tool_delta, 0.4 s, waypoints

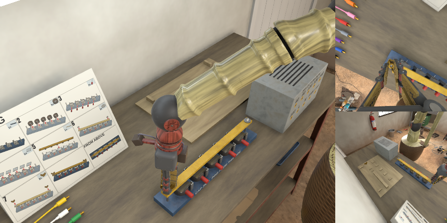R 1 790 560, -1 100 1, 22 0 98, 15. Base. Camera 1740, 0 67 74, 100 0 0

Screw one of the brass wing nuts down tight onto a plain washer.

R500500499501501602494 B500500500
